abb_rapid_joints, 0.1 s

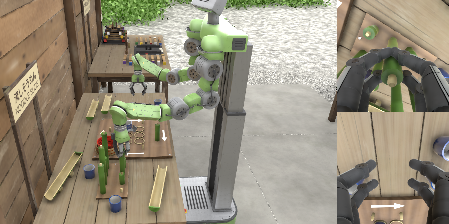R joints 35 -8 62 53 129 136 -86, 440 -450 131, 0 0 -100, -100 0 0, 51, tips 19 -33 147, 18 34 146, -18 34 146, -18 -34 147. L joints 17 -3 68 40 48 -132 -29, 524 335 148, 0 0 -100, -49 87 0, 0, tips 19 2 145, 18 -7 146, -18 -5 144, -18 4 145. Torso joints 717. Base. Camera 422 1646 1086, -9 -88 -47, -100 8 3
T_ROB_R: MoveAbsJ [35.2,-7.5,62.1,52.7,128.7,136.5,-86.3], vmax, fine, tool0;
T_ROB_R: g_MoveTo 51.1;
T_ROB_R: Set_thumb [18.7,-33.4,146.6];
T_ROB_R: Set_index [18.4,33.8,146.2];
T_ROB_R: Set_middle [-18.4,33.9,146.3];
T_ROB_R: Set_ring [-18.4,-33.9,146.5];
T_ROB_L: MoveAbsJ [17.3,-3.3,68.4,39.8,48.4,-132.4,-29.2], vmax, fine, tool0;
T_ROB_L: g_MoveTo 0.0;
T_ROB_L: Set_thumb [19.4,2.3,145.3];
T_ROB_L: Set_index [18.4,-7.2,145.8];
T_ROB_L: Set_middle [-18.4,-5.1,144.2];
T_ROB_L: Set_ring [-18.4,4.4,144.9];
Set_torso [716.6];
Set_base [0.0,0.0,0.0];

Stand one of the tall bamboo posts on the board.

T_ROB_R: g_MoveTo 51.5;
T_ROB_R: Set_index [18.4,34.5,146.3];
T_ROB_R: Set_middle [-18.4,33.6,146.3];
T_ROB_R: Set_ring [-18.4,-34.2,146.6];
T_ROB_L: MoveAbsJ [17.2,-3.6,73.5,37.7,51.7,-137.1,-25.9], vmax, fine, tool0;
T_ROB_L: Set_thumb [18.0,-25.1,126.5];
T_ROB_L: Set_index [18.4,33.2,115.6];
T_ROB_L: Set_middle [-18.4,31.2,117.1];
T_ROB_L: Set_ring [-18.4,-33.1,116.3];
Set_base [-0.2,-0.1,0.0];
